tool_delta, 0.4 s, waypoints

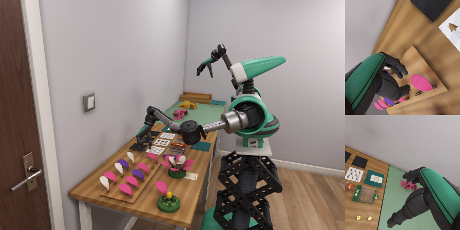R 253 213 1718, -1 100 0, -83 -1 55, 96, tips 15 -12 123, 21 106 124, 4 106 125, -13 107 122, -28 104 102. L -123 598 1229, 31 81 -49, 90 -42 -13, 21, tips 15 -29 124, 24 -65 126, 7 -65 125, -10 -40 66, -22 -39 60. Base. Camera 695, 1 30 95, 100 -5 0

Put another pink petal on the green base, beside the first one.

R501500500 L517497537475495512502t500501500i500499500m500498500r500500499l500500500 B500500500
